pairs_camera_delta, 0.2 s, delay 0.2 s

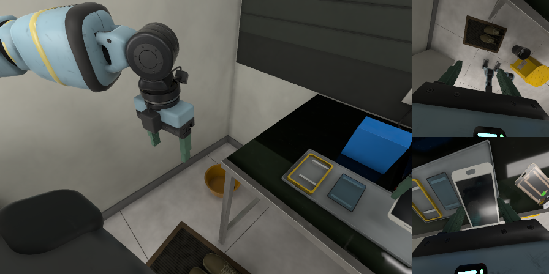R 465 151 419, 1 75 67, 63 52 -58, 73. L -81 24 438, -1 75 66, 83 37 -41, 79. Base. Camera 505, 0 -75 -66

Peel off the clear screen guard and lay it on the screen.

R: position x=-27 y=+1 z=-82 rotation rx=-0.6 ry=-3.8 rz=-2.6 grip=-2 | L: position x=+0 y=+0 z=+0 | base forward=+0 left=+0 turn_left=+0.0
